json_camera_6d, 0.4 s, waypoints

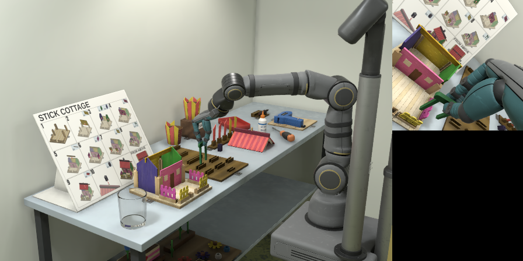R 17 35 1523, 0 95 31, -77 -20 61, 3, tips 12 28 104, 17 42 105, 3 45 105. Base. Camera 653, 0 -95 -30
{"arm": {"position": [0.017, 0.035, 1.523], "rotation": [-0.642, 0.235, -0.730, -0.767, -0.198, 0.610], "gripper": 0.003, "thumb": [0.012, 0.028, 0.104], "index": [0.017, 0.042, 0.105], "middle": [0.003, 0.045, 0.105]}, "base": [0.000, 0.000, 0.000]}

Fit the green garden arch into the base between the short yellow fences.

{"arm": {"position": [-0.007, 0.080, 1.486], "rotation": [-0.597, 0.244, -0.764, -0.802, -0.187, 0.568], "gripper": 0.000, "thumb": [0.014, 0.033, 0.103], "index": [0.018, 0.041, 0.104], "middle": [0.003, 0.045, 0.105]}, "base": [0.000, 0.000, 0.000]}
